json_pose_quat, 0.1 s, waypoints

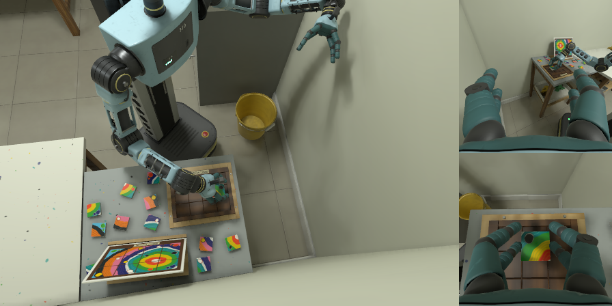R 514 -241 837, 42 42 -80, 70 -71 0, 41, tips 19 -29 131, 19 28 131, -19 31 131, -19 -31 131. L 522 315 1130, 30 -93 -23, -94 -33 9, 112, tips 19 66 131, 19 -66 131, -19 -66 131, -19 66 131. Base. Camera 652 -490 1939, -17 33 -93, 80 59 6
{"right": {"position": [0.514, -0.241, 0.837], "rotation": [0.122, -0.878, -0.361, -0.289], "gripper": 0.041, "thumb": [0.019, -0.029, 0.131], "index": [0.019, 0.028, 0.131], "middle": [-0.019, 0.031, 0.131], "ring": [-0.019, -0.031, 0.131]}, "left": {"position": [0.522, 0.315, 1.130], "rotation": [0.388, 0.656, -0.432, 0.482], "gripper": 0.112, "thumb": [0.019, 0.066, 0.131], "index": [0.019, -0.066, 0.131], "middle": [-0.019, -0.066, 0.131], "ring": [-0.019, 0.066, 0.131]}, "base": [0.000, 0.000, 0.000]}

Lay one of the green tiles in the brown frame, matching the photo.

{"right": {"position": [0.523, -0.230, 0.827], "rotation": [0.121, -0.877, -0.362, -0.292], "index": [0.019, 0.029, 0.131], "middle": [-0.019, 0.019, 0.129], "ring": [-0.019, -0.019, 0.128]}, "left": {"position": [0.521, 0.314, 1.130], "rotation": [0.388, 0.656, -0.432, 0.483]}, "base": [0.000, 0.000, 0.001]}
